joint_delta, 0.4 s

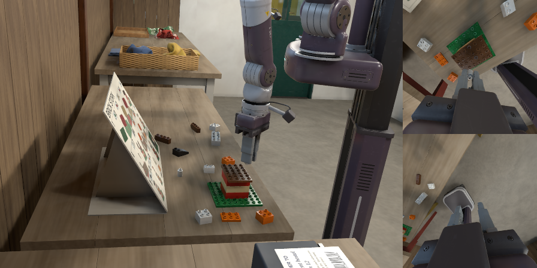R joints 38 -3 37 114 0 31 -18, 286 -360 323, 0 0 -100, -33 -94 0, 37. L joints 53 42 30 122 -1 -14 -74, 206 378 126, 0 0 -100, -37 -93 0, 14. Torso joints 806. Base. Camera 142 1306 525, 19 -92 -35, -97 -23 7

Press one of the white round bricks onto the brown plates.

L504526508479500487496486 B500500500
